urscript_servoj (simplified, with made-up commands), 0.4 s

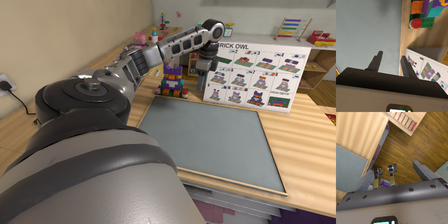R joints 131 32 -117 73 -57 98 -146, 496 -220 339, 0 0 -100, 0 -100 0, 110. L joints 65 63 -50 81 76 -105 133, 467 442 144, 0 0 -100, 85 52 0, 50. Torso joints 338. Base. Head 60 43. Camera 81 72 456, 36 63 -68, 87 -50 0
right: servoj([2.2947, 0.5641, -2.0472, 1.2687, -0.9901, 1.7095, -2.5431])
right: rq_move(0)
left: servoj([1.1407, 1.1030, -0.8738, 1.4093, 1.3281, -1.8373, 2.3300])
left: rq_move(138)
set_torso([0.338])
set_base([0.000, 0.000, 0.0000])
set_head([1.0488, 0.7500])

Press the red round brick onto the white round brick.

halt
